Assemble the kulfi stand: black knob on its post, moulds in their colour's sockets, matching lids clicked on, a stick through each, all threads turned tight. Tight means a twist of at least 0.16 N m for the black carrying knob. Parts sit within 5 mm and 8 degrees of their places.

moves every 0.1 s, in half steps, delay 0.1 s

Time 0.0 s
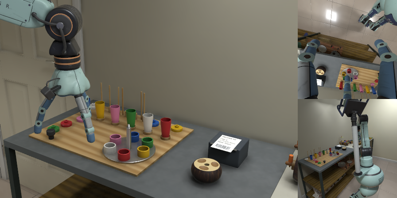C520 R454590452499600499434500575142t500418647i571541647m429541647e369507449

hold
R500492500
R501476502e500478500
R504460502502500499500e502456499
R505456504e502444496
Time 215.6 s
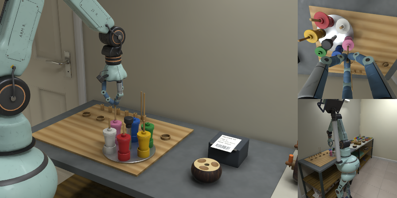C520 R469622572501600500446501584003t500491646i509504646m491504646e419500530

R500544500
R502534499
R500524500
R500516500t500503499i496498498m504498498
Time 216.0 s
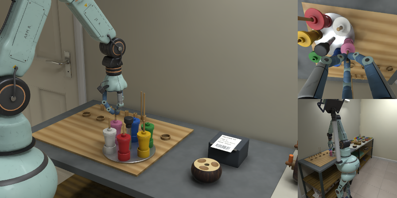C520 R469630572501600500445501584003t500491646i509504647m491504647e423502533

R500508500t500501499i499499499m501499499
R500504500t500499500i501501500m499501500
Rt500497500i503502500m497502500
Rt500495500i504502500m496503500
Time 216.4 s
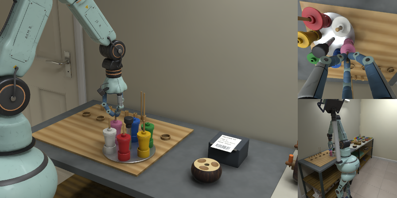C520 R469631572501600500446501584006t500490646i510505647m490505647e424503534

Rt500492500i507504500m493504500
hold
hold
Ri501501500m499501500
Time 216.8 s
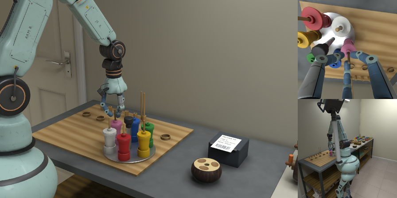C520 R469631572501600500446501584020t500482646i516508647m484509647e424503534

Rt500499501i500501500
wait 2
R500476500
R502452503500504500500
R510452527500514500500
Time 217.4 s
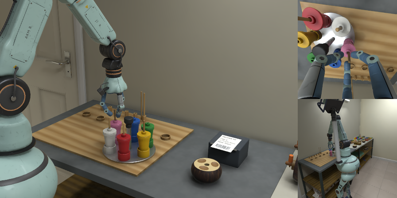C520 R469630572501600500446501584022t500481647i516510647m484509647e423502533

R519466552500526500500
R526480571501534502500
R530488576501536502500
R531492578501536502500
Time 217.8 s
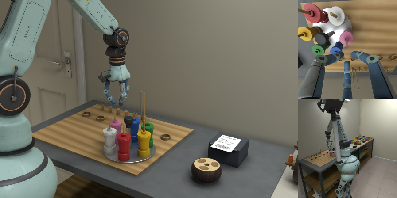C520 R473621581501600500461500592022t500481647i516510647m484509647e423503535

R531494578501536502500
R529496579501536502500
R529498579502536499500
R531498578502536499500
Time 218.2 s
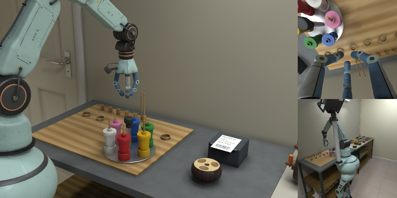C520 R479620598500600500488501599022t500481647i516510647m484509647e429510545

R531498578503536501500
R531500578501536502500
R531502578500536500500
R530506576502536499500
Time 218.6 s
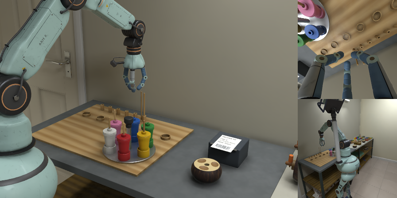C520 R487620618500600499519501598022t500481647i516510647m484509647e437523558

R529510574503536501500
R521516563501530502500
R511520547500524500500
R503514524
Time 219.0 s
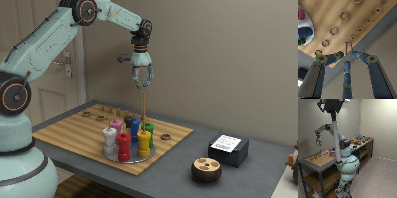C520 R493623632499600499543501590022t500481647i516510647m484509647e441536567

R500504507502504499500
R500500500
hold
R502502499
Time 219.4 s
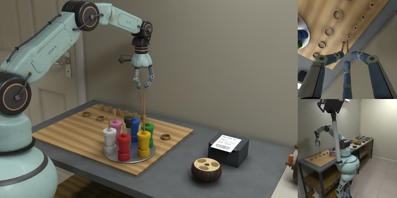C520 R493624634500600500546500589022t500481647i516510647m484509647e442537568

R501518502
R499534503
R499540503
R500536500t500506500i496497500m504498500
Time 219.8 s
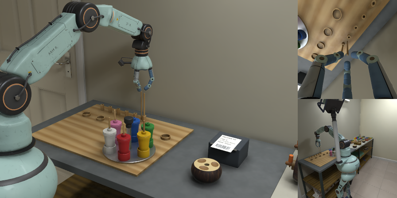C520 R493629635500600500546500589022t500481647i516510647m484509647e442540569

R500528500
R500518500t500506500i495497500m504498500
Rt500506500i495497500m505498500
Rt500506500i495497500m505498500
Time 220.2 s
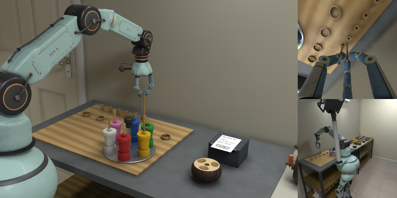C520 R493634635500600500546500589011t500488647i512507647m487507647e443541570

R500500500t500506500i495497500m505497500
Rt500505500i495497500m505497500
Rt500503498i496498498m504497498
Rt500505496i493496495m506496495
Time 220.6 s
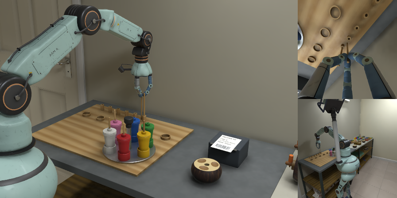C520 R493634635500600500546500589003t500493648i509505648m491506648e443541569

R500498500
R500478500i494497496
R500452500t500504498m506497497
R499424498
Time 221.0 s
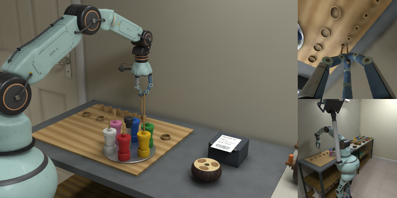C520 R493633635500600500546500589002t500493646i508504647m491505646e443540569

R501406497
R501398497
R500396496
R499396491
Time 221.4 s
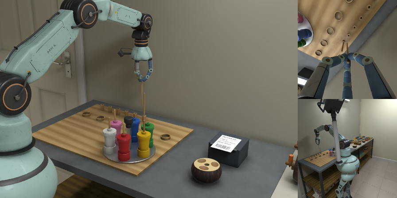C520 R493611634500600500546500589002t500493646i508504647m491506647e440533565

R501400483
R504420462500502500500
R507446441
R509482418
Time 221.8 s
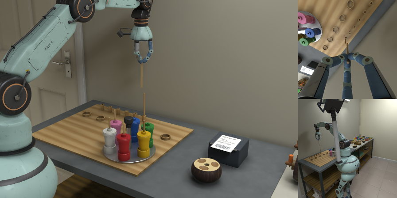C520 R493591628500600500547500588002t500493646i509504647m491506647e438524559

R510512404
R510524401500502500500
R512524400
R512524400i493498497
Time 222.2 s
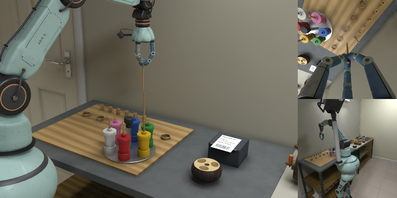C520 R495593610500600501547499588002t500493646i509504647m491506647e435515548

R511524398
R510524401498502501500
R510524401
R513526401
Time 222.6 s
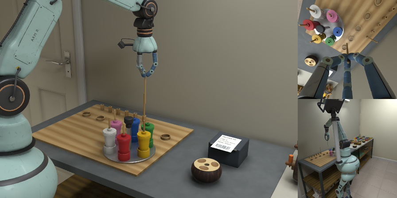C520 R498599585500600501548499588003t500493646i508505647m491506647e431506534

R512526407
R509524428497502499500
R505522452
R502514477
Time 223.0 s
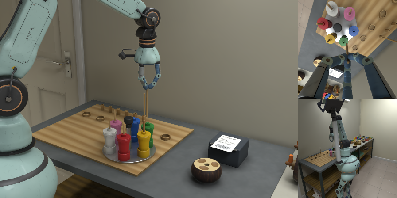C520 R499604567500600500549500587003t500493646i508505647m491506647e430504528

R501504494
hold
hold
R501506497503500498500t500503499m507498497
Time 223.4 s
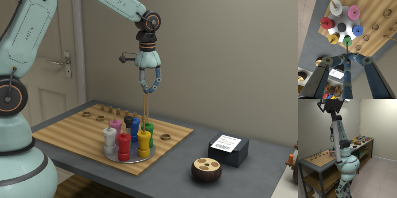C520 R500605565500600500549500587003t500493646i508505647m491506647e430504528

R501512494506500498500
R501512497504500500500
R500510500
R500510500
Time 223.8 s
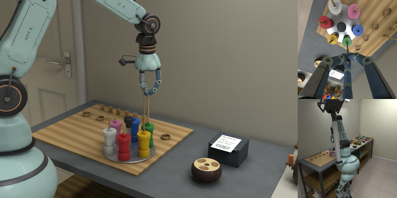C520 R500608565501600503549497587003t500493647i508505647m491506647e430503528

R500510500
R500510500
hold
hold
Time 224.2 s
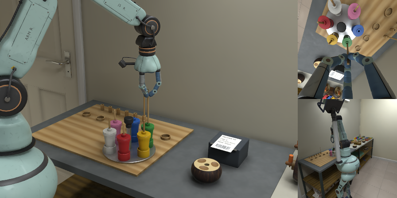C520 R500609565501600503549497587003t500493647i508505647m491506647e431504528

hold
R500496500
R500490500
hold
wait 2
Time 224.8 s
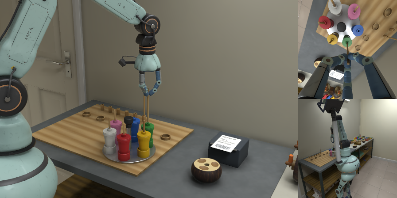C520 R500607565501600503549497587003t500493647i508505647m491506647e430503528

hold
R498502501498500501500
R498506501
R500508500i493498496m506496496
R500510500
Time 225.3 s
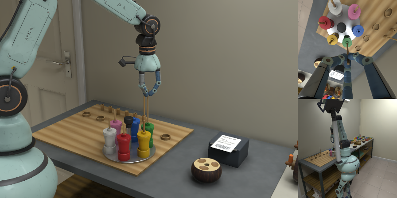C520 R499608565500600502549498587003t500493647i508505647m491506647e431504528

R500512500
hold
hold
hold
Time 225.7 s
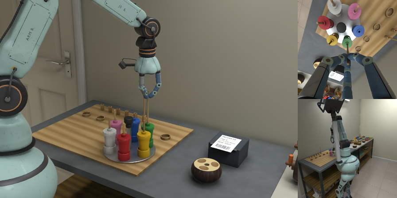C520 R499610565500600502549498587002t500493647i508505646m491506646e431504528

R500516500
R500534500
R503550501
R503560501
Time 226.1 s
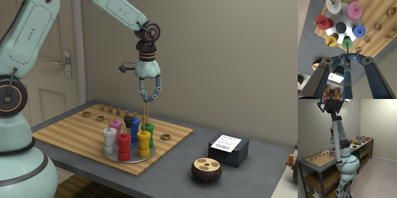C520 R500617565500600502549498587002t500493647i508505646m491506646e434506530

R500562500
R500556500
R500544500
R500532500
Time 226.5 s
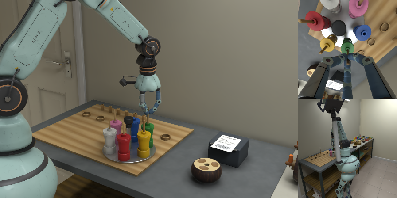C520 R500628565500600502549498587002t500493647i508505646m491506646e438509532

R500524500
R500518500t500502499i495499498m505498498
R500508500t500501499i498500499m502499499
R500502500t500499500i501501500m499501500
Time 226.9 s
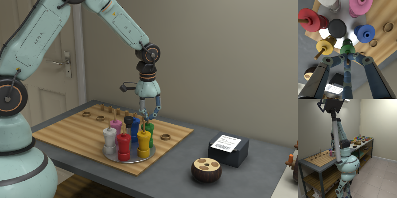C520 R500633565500600502549498587003t500493647i508505646m490506646e441511534

Rt500497500i503502500m497502500
Rt500495500i504502500m496502500
Rt500489500i508505500m492504500
Rt500491500i506503500m495502500
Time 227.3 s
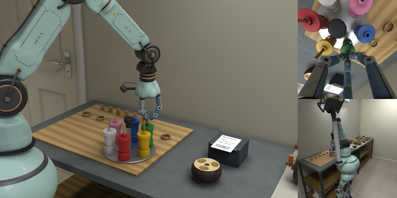C520 R500633565500600502549498587014t500486647i513507646m486508646e441511534

Rm498501500
hold
hold
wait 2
R500474500
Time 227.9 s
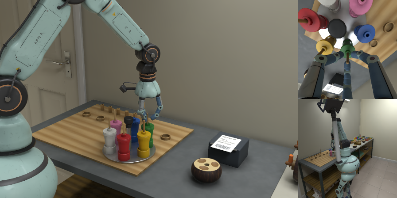C520 R500633565500600502549498587022t500481647i517509646m484509646e441511534

R499450506
R496444538
R494454575
R494472601498502501500
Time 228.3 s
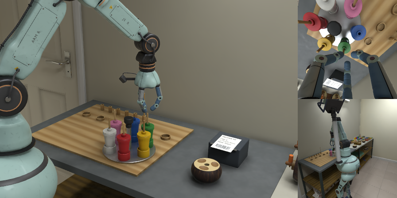C520 R499623570500600502549498587022t500481647i517509646m484509646e438509533

R493490611
R491500612
R493502611500502500500
R493502611
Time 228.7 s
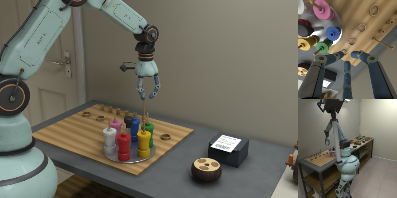C520 R498621597500600500550500586022t500481647i517509646m484509646e439516546

R491506612500502500500
R492508610
R493510604
R495512584
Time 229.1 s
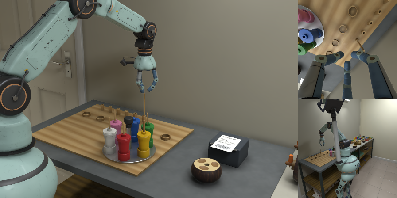C520 R497622619500600500551500586022t500481647i517509646m484509646e441525557

R496512557
R499506529
R500502507500502500500
R500500500
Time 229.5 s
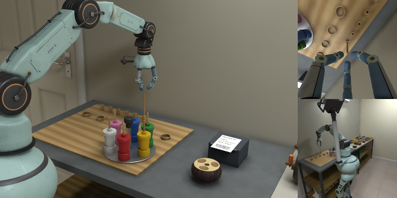C520 R496624629500600500551500586022t500481647i517509646m484509646e443535565

hold
R500504500
R500518500
R503534501
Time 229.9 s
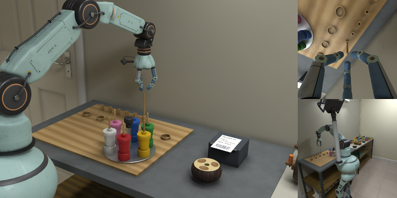C520 R496626629500600500552500585022t500481647i517509646m484509646e443535565

R503540501
R500536500t500506500i496498500m504498500
R500526500
R500518500t500506500i496498500m504498500
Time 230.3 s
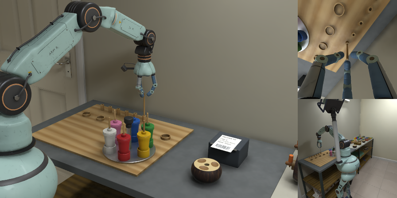C520 R496633629500600500552500585016t500485647i514508647m486508647e444538567

R500510500t500506500i496498500m504497500
Rt500506500i496498500m504497500
Rt500506500i496498500m504497500
Rt500506500i495497500m505498500
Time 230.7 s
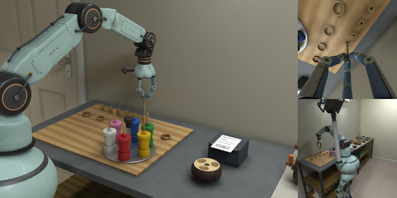C520 R496634629500600500552500585006t500491647i511506647m490506647e444539567

Rt500501499i499499499m501500499
Rt500504497i494497496m506497496
R500498500m506496496
R500478500
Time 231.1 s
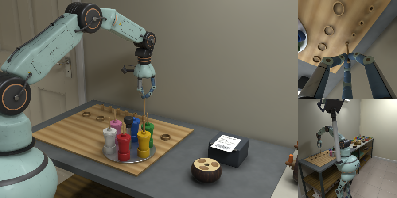C520 R496634629500600500552500585002t500494646i509505646m491505646e444539567

R500456496
R495438474m506498497
R490432452
R485438429500502500500
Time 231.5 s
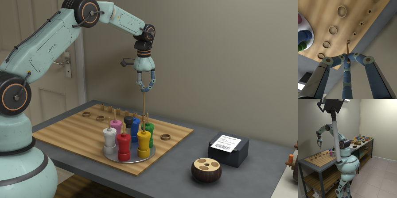C520 R495622624500600500552500585002t500494646i509505646m491505646e441530561

R483448414
R484454408500502500500
R484460408
R483462406498502501500
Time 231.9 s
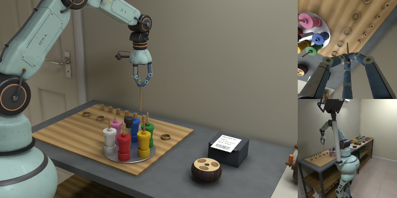C520 R491612605501600501553499585002t500494646i510505646m491505646e434514547

R482462405
R482466405498502501500
R482474409
R487490428
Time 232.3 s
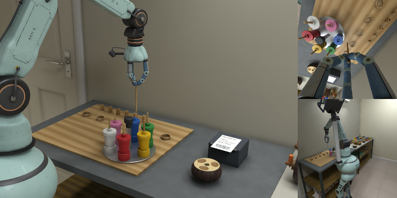C520 R487604584500600501554499584002t500494646i510505646m491505646e426503534

R491504453498502501500
R498508478
hold
R500502500
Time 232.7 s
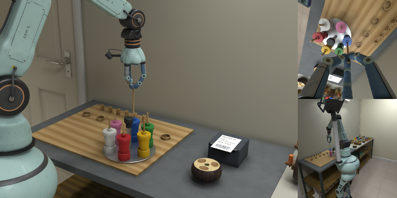C520 R486605578500600500555500584002t500494646i510505646m491505646e424502531

hold
hold
R501506497502500496500
R500512496505500492500
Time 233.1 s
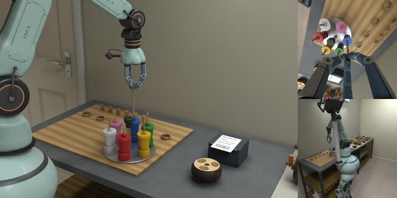C520 R486605578500600500555499584002t500494646i510505646m491505646e424502531

R500512496
R499510498
R500510500
R500512500
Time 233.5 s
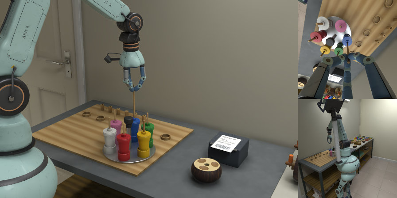C520 R486608577504600502555496584002t500494646i509505646m492505646e423501530

hold
hold
Rm505498498
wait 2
R500500500m505499498
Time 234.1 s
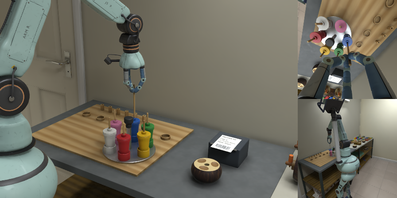C520 R486609577503600502555496584000t500496645i510504646m492503646e423501530

R498496501
R496496500
R496498500m506500498
R497500499
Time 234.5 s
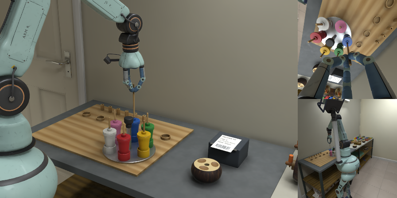C520 R485608577503600502555496584000t500496645i510504646m492503646e423501530

hold
Rm505498497
hold
Ri495498498
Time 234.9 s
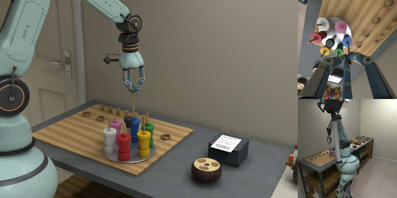C520 R485608577503600502555496584000t500496645i509504646m491504646e423501530

R502500496m506498497
R506500494
hold
R502504499t500501501i497499501m503499501
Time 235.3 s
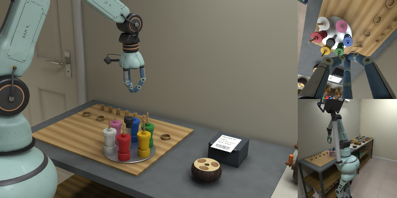C520 R486608576503600502555496584000t500495646i508504646m492504646e423501530

R500508500
R500510500i496498500m505498500
Rt500503498i495497497m505498497
Rt500505498i493496496m507496496
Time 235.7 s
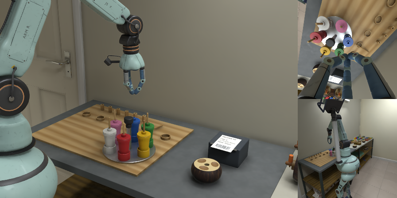C520 R486610576503600502555496584000t500494647i508504648m492504648e423501530

hold
Rt500505498
hold
Rt500498501i499500500m501500500
Rt500481506i519511506m481511506
Rt500449507i542524506m461523506
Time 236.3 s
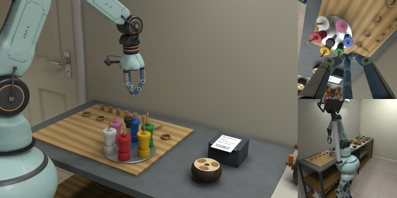C520 R486610576503600502555496584002t500493648i508505648m491505648e423501530

Rt500435500i554531500m444533499
Rt500449494i544525495
Rt500472493i527515493m474515493
Rt500488495i513507495m488507495
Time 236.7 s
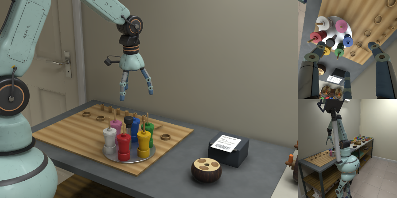C520 R486610576503600502555496584136t500423649i566538650m435538650e423501530

hold
Rt500500499i500500499m499501499
R508506509500510500500t500515499i490495499m509495499
R517514522500524500500t500514500
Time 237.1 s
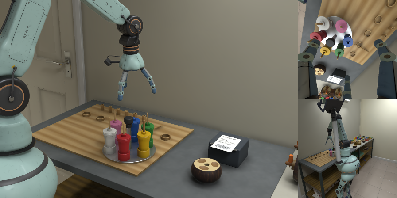C520 R486610577503600502557496582138t500423647i566538648m433539648e424502531

R523522533501532502500t500510499i492495499m508495499
R526530533501534502500t500505500i491495500m509495500
R525534532501536502500t500504500i490494500m510494500
R525536532501536502500t500505500i490494500m510494500
